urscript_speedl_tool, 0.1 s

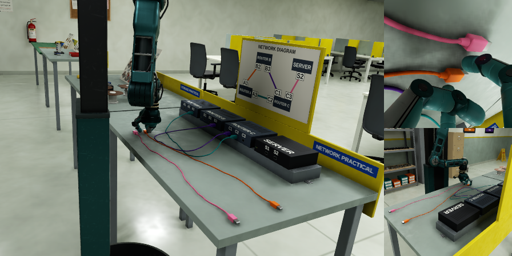R -177 498 1449, -21 83 52, -31 -56 77, 39, tips 0 29 106, 24 14 153, -23 13 153. Base. Camera 1369, 2 30 95, 100 -7 0

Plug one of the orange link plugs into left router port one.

speedl(in_tool([0.000, 0.000, 0.000, 0.00, 0.00, 0.00]), a=5)
rq_move(198)
set_thumb([0.000, 0.000, 0.000])
set_index([-0.062, -0.039, 0.011])
set_middle([0.061, -0.041, 0.011])
set_base([0.000, 0.000, 0.00])
